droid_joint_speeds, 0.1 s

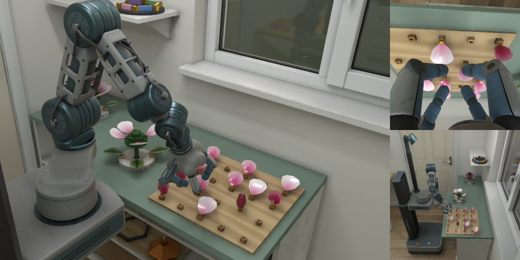R joints -44 125 14 133 -31 28 -114, 377 -150 134, 45 3 -89, 59 74 33, 39, tips 0 -29 157, 29 0 157, 0 29 158, -29 0 157. Torso joints 578. Base. Camera -369 -664 771, 73 51 -47, 59 -81 4

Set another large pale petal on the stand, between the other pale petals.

[0.42, -0.31, 0.27, 0.03, 0.12, -0.25, -0.17, 0.75, 0.000, 0.000, 0.000, 0.000, 0.000, 0.000, 0.000, 0.000, 0.000, 0.000, 0.000, 0.000, 0.005, 0.000, 0.000, 0.00]
